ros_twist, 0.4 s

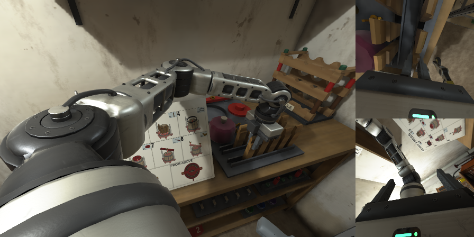R 168 60 274, -25 96 11, -50 -3 -86, 110. L 528 239 107, 1 0 -100, -26 -96 0, 15. Base. Head 57 38. Camera 87 73 522, 43 66 -61, 84 -54 0

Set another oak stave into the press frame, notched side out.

right_twist: {linear: {x: 0.000, y: 0.000, z: 0.000}, angular: {x: 0.00, y: 0.00, z: 0.00}}
right_gripper: {position: 0.110}
left_twist: {linear: {x: -0.024, y: 0.053, z: 0.134}, angular: {x: -0.01, y: 0.00, z: 0.29}}
left_gripper: {position: 0.000}
cmd_vel: {linear: {x: 0.000, y: 0.000}, angular: {z: 0.000}}
head: {pan: 0.00, tilt: 0.00}
